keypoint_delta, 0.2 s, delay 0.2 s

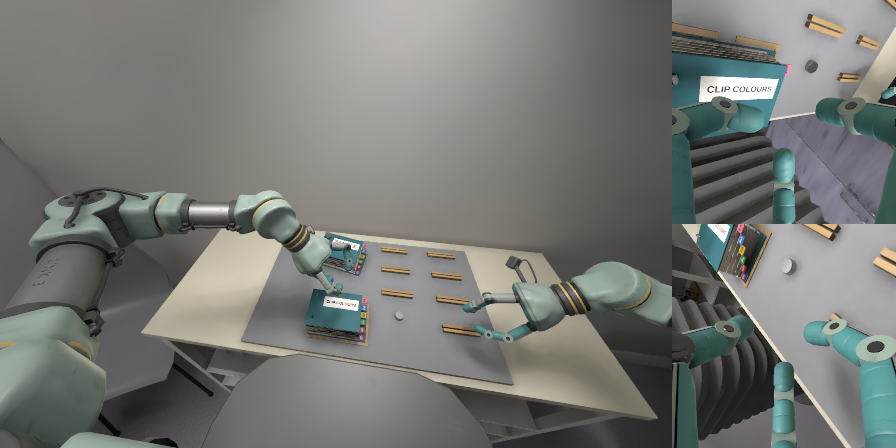R 321 500 244, -76 64 11, 63 77 -9, 42, tips 0 -36 147, 23 13 147, -22 13 147. L 9 472 321, 58 81 -9, 65 -39 66, 41, tips 0 35 137, 22 -12 133, -22 -13 133. Base. Camera 630, 0 67 75, 100 0 0

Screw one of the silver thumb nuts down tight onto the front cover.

R501500500518523497480477503t500521500i488493500m511494500 L642512480407557518433520508t500494497i497501499m503502500
